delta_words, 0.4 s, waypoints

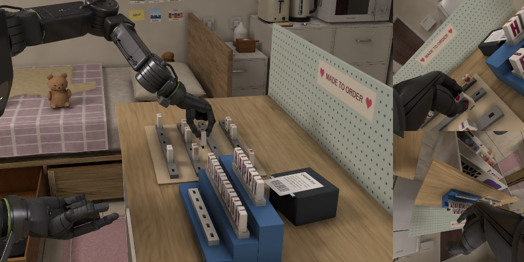R -130 402 650, 96 -25 13, 9 71 70, 29, tips 12 11 104, 12 68 105, 5 37 62, -9 34 56, -18 33 50. L 21 513 1231, 17 99 3, -97 17 -19, 10, tips 13 -26 105, 20 -49 105, 5 -48 106, -8 -34 49, -18 -34 44. Base. Camera 627, 0 38 92, 100 -1 0

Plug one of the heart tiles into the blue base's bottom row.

R right 0 open 1t500500500i500500500m500500499r500500500l500500500 L left 35 down 6 near 113 tipleft 1 close 10t501487496i499506498m499507497r500499498l500500500 B500500500
